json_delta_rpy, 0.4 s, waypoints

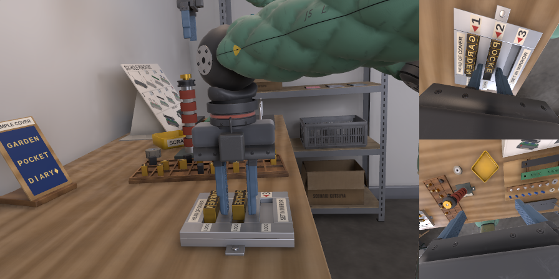R 766 -230 330, 0 0 -100, 0 -100 0, 110. L 630 371 35, 0 0 -100, -100 6 0, 29. Camera 610 861 234, 11 -97 -20, -99 -10 -7

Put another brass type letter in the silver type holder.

{"right": {"position": {"x": 0.0, "y": 0.1, "z": 0.0}, "rotation": {"roll": 0.1, "pitch": -0.1, "yaw": 0.0}}, "left": {"position": {"x": 1.5, "y": -5.3, "z": 22.3}, "rotation": {"roll": 0.0, "pitch": 0.0, "yaw": -0.5}}}
